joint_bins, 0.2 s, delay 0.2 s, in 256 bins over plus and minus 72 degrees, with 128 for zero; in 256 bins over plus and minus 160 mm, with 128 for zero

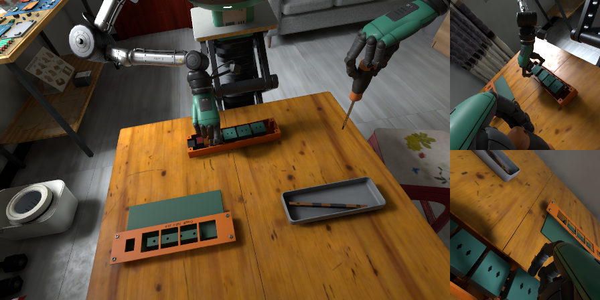R joints 26 53 -63 132 2 -77 69, 359 -132 718, -1 -7 -100, 100 5 -2, 24, tips 16 20 106, 16 74 107, 6 45 63, -10 42 57, -22 41 51. L joints 120 71 -116 106 132 -65 -75, 440 224 928, 4 -4 -100, 12 99 -3, 24, tips 14 -27 124, 23 -65 125, 6 -67 126, -10 -43 56, -21 -38 54. Torso joints 218. Base. Camera 856 -111 1237, -64 1 -77, 13 99 -10

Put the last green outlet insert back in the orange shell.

127 128 127 127 125 129 129 24 128 128 128 128 128 128 128 128 128 128 128 128 128 128 128 128 128 128 128 128 128 128 25 128 128 128 128 128 128 128 128 128 128 128 128 128 128 128 128 128 128 128
